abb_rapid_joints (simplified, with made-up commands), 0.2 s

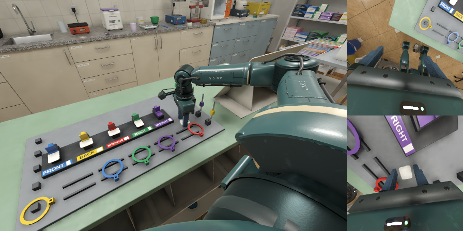R joints 87 75 -100 98 -93 78 -41, 425 -425 22, 0 0 -100, 90 -43 0, 44. L joints 125 52 -94 114 119 -102 64, 362 206 285, 0 0 -100, 0 -100 0, 110. Torso joints 367. Base. Head -43 40. Camera 91 -58 465, 56 -52 -64, -68 -73 0
T_ROB_R: MoveAbsJ [87.1,75.1,-99.6,98.3,-92.6,77.9,-41.0], v10, fine, tool0;
T_ROB_R: g_MoveTo 43.8;
T_ROB_L: MoveAbsJ [125.0,51.9,-94.4,113.8,119.4,-102.1,64.4], v10, fine, tool0;
T_ROB_L: g_MoveTo 110.0;
Set_torso [367.4];
Set_base [0.0,0.0,0.0];
Set_head [-43.1,40.0];

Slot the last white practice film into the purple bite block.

T_ROB_R: MoveAbsJ [87.0,74.9,-99.7,98.2,-92.7,77.9,-40.9], v10, fine, tool0;
T_ROB_R: g_MoveTo 5.8;
T_ROB_L: MoveAbsJ [125.0,51.8,-94.5,113.8,119.4,-102.1,64.4], v10, fine, tool0;
Set_base [0.0,-0.1,0.0];
Set_head [-42.9,40.0];
